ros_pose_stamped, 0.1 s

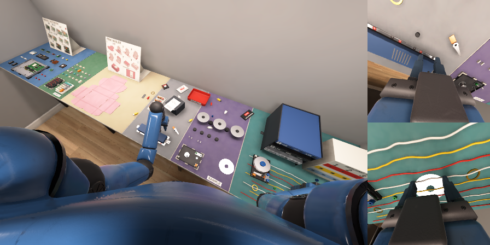R 215 -640 24, 0 0 -100, -38 -92 0, 68. L 492 212 74, 0 0 -100, -2 -100 0, 29. Base. Camera 98 9 821, 52 7 -85, 14 -99 0
right_pose: {position: {x: 0.2145, y: -0.6400, z: 0.0238}, orientation: {x: -0.981, y: 0.195, z: 0.001, w: 0.000}}
right_gripper: {position: 0.0680}
left_pose: {position: {x: 0.4917, y: 0.2119, z: 0.0736}, orientation: {x: -1.000, y: 0.008, z: 0.000, w: 0.001}}
left_gripper: {position: 0.0294}
base: {forward: 0.0000, left: 0.0000, turn_left: 0.000}

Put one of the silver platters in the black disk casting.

right_pose: {position: {x: 0.2146, y: -0.6401, z: 0.0245}, orientation: {x: -0.981, y: 0.195, z: 0.001, w: 0.000}}
right_gripper: {position: 0.0400}
base: {forward: 0.0001, left: 0.0001, turn_left: 0.000}
